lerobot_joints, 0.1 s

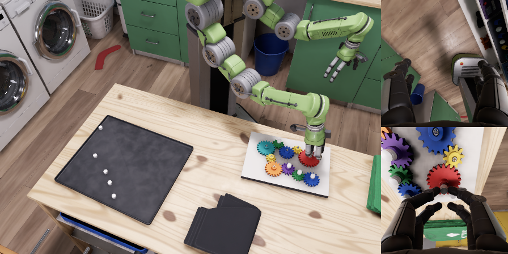R joints -12 30 22 62 141 126 26, 657 -55 74, 21 14 -97, -55 84 0, 13, tips 18 -15 146, 18 14 146, -18 13 145, -18 -13 146. L joints 26 -35 91 61 71 -160 135, 397 350 97, 0 0 -100, 0 -100 0, 126, tips 18 74 147, 18 -74 147, -18 -74 147, -18 74 147. Torso joints 638. Base. Camera 1037 -808 1148, -55 30 -78, 52 85 -4
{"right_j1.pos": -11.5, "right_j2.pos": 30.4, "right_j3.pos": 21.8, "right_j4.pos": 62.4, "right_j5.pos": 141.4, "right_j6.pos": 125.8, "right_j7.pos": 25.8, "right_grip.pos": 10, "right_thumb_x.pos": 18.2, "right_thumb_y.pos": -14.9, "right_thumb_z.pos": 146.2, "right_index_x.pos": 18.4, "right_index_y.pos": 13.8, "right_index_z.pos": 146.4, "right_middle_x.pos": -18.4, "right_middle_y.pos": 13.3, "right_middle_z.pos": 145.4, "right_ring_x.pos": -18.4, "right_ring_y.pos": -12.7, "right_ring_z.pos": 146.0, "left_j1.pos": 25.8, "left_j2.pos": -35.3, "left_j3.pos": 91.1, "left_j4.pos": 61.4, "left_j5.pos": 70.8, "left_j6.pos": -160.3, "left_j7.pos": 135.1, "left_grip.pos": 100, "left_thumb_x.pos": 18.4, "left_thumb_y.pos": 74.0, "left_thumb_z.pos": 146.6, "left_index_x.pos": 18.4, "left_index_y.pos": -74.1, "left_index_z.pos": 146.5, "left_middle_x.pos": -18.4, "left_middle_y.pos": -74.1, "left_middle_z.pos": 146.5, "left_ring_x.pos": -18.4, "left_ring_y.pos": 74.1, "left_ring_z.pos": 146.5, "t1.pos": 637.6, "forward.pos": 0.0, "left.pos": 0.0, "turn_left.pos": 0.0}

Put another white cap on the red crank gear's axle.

{"right_j1.pos": -11.5, "right_j2.pos": 30.4, "right_j3.pos": 21.2, "right_j4.pos": 62.4, "right_j5.pos": 142.1, "right_j6.pos": 124.5, "right_j7.pos": 26.5, "right_grip.pos": 0, "right_thumb_x.pos": 18.1, "right_thumb_y.pos": -13.0, "right_thumb_z.pos": 145.5, "right_index_x.pos": 20.4, "right_index_y.pos": 10.8, "right_index_z.pos": 145.4, "right_middle_x.pos": -18.4, "right_middle_y.pos": 13.5, "right_middle_z.pos": 146.0, "right_ring_x.pos": -18.4, "right_ring_y.pos": -12.6, "right_ring_z.pos": 146.1, "left_j1.pos": 25.8, "left_j2.pos": -35.3, "left_j3.pos": 91.1, "left_j4.pos": 61.4, "left_j5.pos": 70.8, "left_j6.pos": -160.3, "left_j7.pos": 135.1, "left_grip.pos": 100, "left_thumb_x.pos": 18.4, "left_thumb_y.pos": 74.0, "left_thumb_z.pos": 146.6, "left_index_x.pos": 18.4, "left_index_y.pos": -74.1, "left_index_z.pos": 146.5, "left_middle_x.pos": -18.4, "left_middle_y.pos": -74.1, "left_middle_z.pos": 146.5, "left_ring_x.pos": -18.4, "left_ring_y.pos": 74.1, "left_ring_z.pos": 146.5, "t1.pos": 637.6, "forward.pos": 0.0, "left.pos": 0.1, "turn_left.pos": 0.0}
